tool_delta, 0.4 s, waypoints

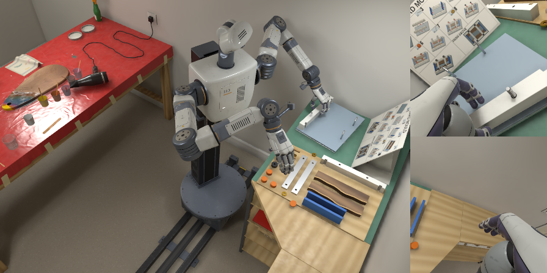R 302 1074 856, 0 100 0, 53 0 -85, 96, tips 15 -12 123, 21 106 124, 4 106 125, -13 107 122, -28 104 102. L 654 1391 1470, 0 100 -2, -73 1 68, 39, tips 15 -20 124, 24 -74 126, 6 -74 125, -10 -40 65, -22 -40 57. Base. Camera 2296, 1 74 67, 100 -1 0

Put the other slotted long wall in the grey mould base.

R500500500 L523470451499501484499t500501500i499499500r500500500l501501502 B500500500
